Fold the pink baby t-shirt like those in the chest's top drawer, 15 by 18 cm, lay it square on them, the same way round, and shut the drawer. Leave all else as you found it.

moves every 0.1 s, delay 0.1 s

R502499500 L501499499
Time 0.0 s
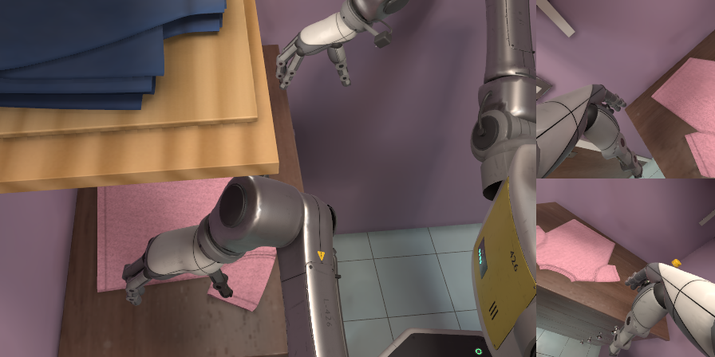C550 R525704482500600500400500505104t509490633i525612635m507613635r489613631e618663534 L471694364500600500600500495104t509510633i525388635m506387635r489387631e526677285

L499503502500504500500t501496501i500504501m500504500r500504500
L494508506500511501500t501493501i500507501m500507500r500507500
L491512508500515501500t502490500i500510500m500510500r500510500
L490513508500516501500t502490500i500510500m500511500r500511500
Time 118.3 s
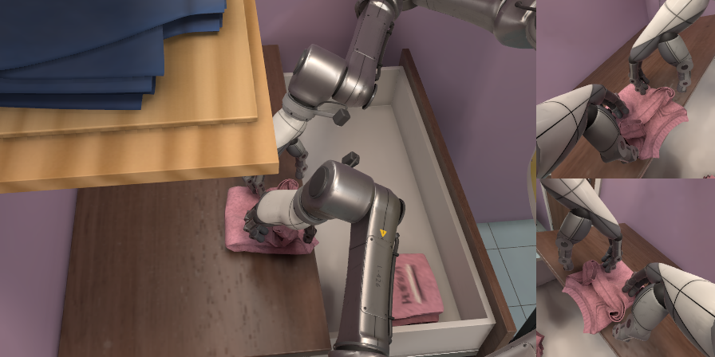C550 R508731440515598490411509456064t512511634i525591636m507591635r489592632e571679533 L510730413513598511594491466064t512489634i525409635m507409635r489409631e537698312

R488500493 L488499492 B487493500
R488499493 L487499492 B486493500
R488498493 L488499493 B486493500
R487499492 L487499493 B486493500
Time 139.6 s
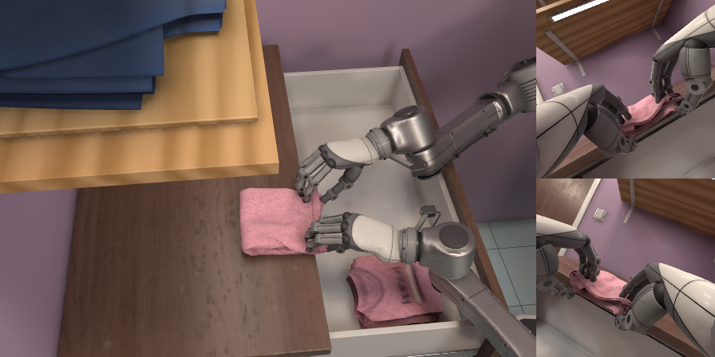C550 R525740439446577466423439483030t515526634i525572636m507574636r489572632e647725505 L527741415430568520570572499033t514475634i525426635m506426635r489426632e627726330

R499497499t501504500i500494499m500494499r500494500 L500496499t501496500i500505500m500505500r500506500
R499497498t501504500i500493500m500495500r500494500 L499497499t501496500i500505500m500505500r500506500
R499497498t501505500i500494500m500495500r500494500 L499497499i500505500m500505500r500506500
R499497499t501505500i500495500m500495500r500494500 L499496499t501496500i500505500m500505500r500506500
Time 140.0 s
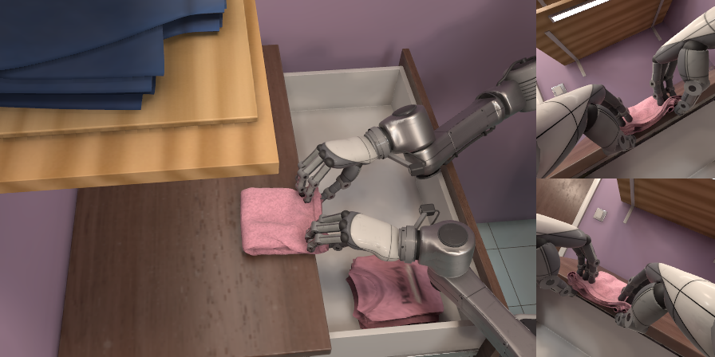C550 R524739439446577466423439483020t515530634i525564636m507568636r489565632e646724505 L526740415430568520570572499022t515470634i525432636m506432635r489433632e627726330

R499496499t501505500i500493500m500494500r500494500 L500496499t501496500i500506500m500505500r500506500
R499496499t501505500i500494500m500494500r500494500 L500496499i500506500m500505500r500506499
R499497498t501505500i499493499m500494499r500494499 L499497500t501496500i500506500m500505500r500506499
R499497499t501506500i499492498m500493499r500494499 L499497500t501496501i500506500m500506500r500506500
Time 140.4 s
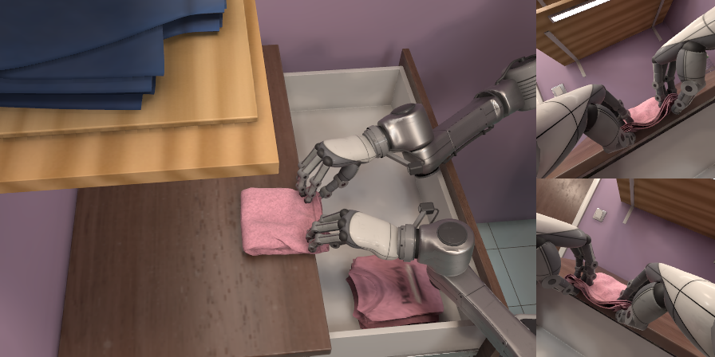C550 R523738439446577466423439483009t516535635i526558636m507562636r489557632e645724505 L526738415430568520570572499012t516466634i525439636m506437636r489440631e626726330

Rt501507499m500493499r500495500e496497500 L500497499i500506500m500506500r500505500
Rt501503499m500493499 Lt501495500i500507499m500506499r500505500
R501499499i499498500m499492499 Lt501493499i499507498m500507499r500505500
Rt501509498i499496499m499496498 Lt501492499m500507499
